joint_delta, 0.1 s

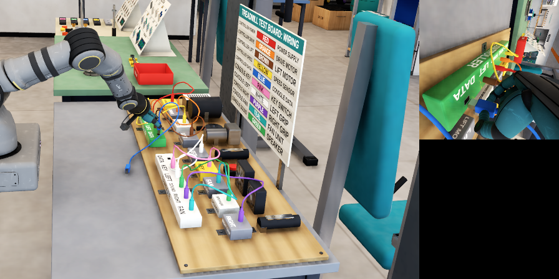R joints 9 60 46 99 5 -16 -115, 556 301 872, 74 1 -67, -4 100 -3, 6, tips 14 25 91, 15 50 93, 5 38 53. Torso joints 577. Base. Camera 242 -1388 1542, 26 89 -38, 97 -25 7

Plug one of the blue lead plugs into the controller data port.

R517520520502490488494494t501511494i503486491m500499500 B500500500
